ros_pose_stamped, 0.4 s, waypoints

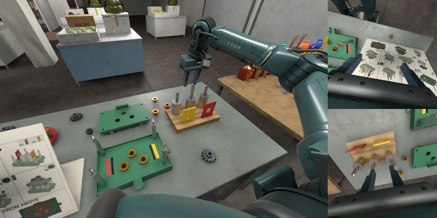R 534 -314 1034, 14 1 -99, -1 100 1, 39. L 300 301 1070, 0 1 -100, 0 100 1, 110. Base. Head -21 41. Camera 108 -30 1315, 70 -26 -66, -35 -94 0
right_pose: {position: {x: 0.5341, y: -0.3141, z: 1.0339}, orientation: {x: -0.003, y: 0.998, z: 0.003, w: 0.070}}
right_gripper: {position: 0.0389}
left_pose: {position: {x: 0.3000, y: 0.3014, z: 1.0703}, orientation: {x: -0.001, y: -1.000, z: -0.004, w: 0.002}}
left_gripper: {position: 0.1100}
base: {forward: 0.0000, left: 0.0000, turn_left: 0.000}
head: {pan: -0.360, tilt: 0.722}

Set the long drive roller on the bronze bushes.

right_pose: {position: {x: 0.5626, y: -0.3572, z: 1.0555}, orientation: {x: -0.003, y: 0.997, z: 0.001, w: 0.072}}
left_pose: {position: {x: 0.3000, y: 0.3015, z: 1.0702}, orientation: {x: -0.001, y: -1.000, z: -0.004, w: 0.002}}
